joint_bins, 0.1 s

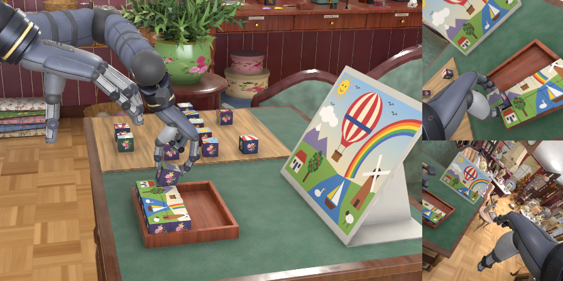R joints 77 60 -39 134 74 -92 47, 444 -195 313, 20 6 -98, 93 32 21, 96, tips 15 -12 123, 21 106 124, 4 106 125, -13 107 122, -28 104 102. L joints 91 52 -98 116 67 -82 87, 489 213 82, -27 -8 -96, -90 -34 28, 36, tips 15 -20 124, 23 -70 126, 6 -71 125, -10 -42 56, -22 -42 51. Torso joints 596. Camera 670 -951 578, -8 93 -35, 100 9 2

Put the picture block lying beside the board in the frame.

128 128 128 128 128 128 128 255 128 128 128 128 128 128 128 128 128 128 128 128 128 128 128 126 127 127 127 126 129 129 55 128 128 128 128 128 128 128 128 128 128 128 128 128 128 128 128
